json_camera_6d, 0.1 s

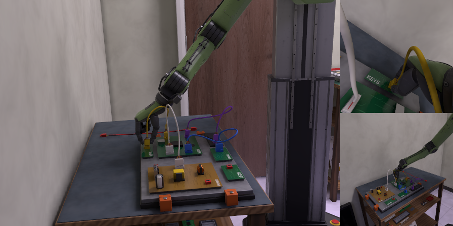R -78 94 1269, 1 96 26, -100 2 -3, 5, tips 14 34 124, 17 61 125, 7 45 62, -10 43 56. Base. Camera 1271, -5 -96 -27
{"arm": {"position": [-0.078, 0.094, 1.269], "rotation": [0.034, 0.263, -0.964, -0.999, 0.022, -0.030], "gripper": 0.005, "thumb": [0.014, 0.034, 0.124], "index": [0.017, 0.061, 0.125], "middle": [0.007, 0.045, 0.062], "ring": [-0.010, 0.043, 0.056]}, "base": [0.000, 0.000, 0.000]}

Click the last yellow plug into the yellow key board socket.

{"arm": {"position": [-0.078, 0.098, 1.271], "rotation": [0.016, 0.274, -0.962, -1.000, 0.025, -0.010], "gripper": 0.000, "thumb": [0.020, 0.067, 0.109], "index": [0.021, 0.030, 0.110], "middle": [0.007, 0.045, 0.063], "ring": [-0.010, 0.043, 0.056]}, "base": [0.000, 0.000, 0.000]}
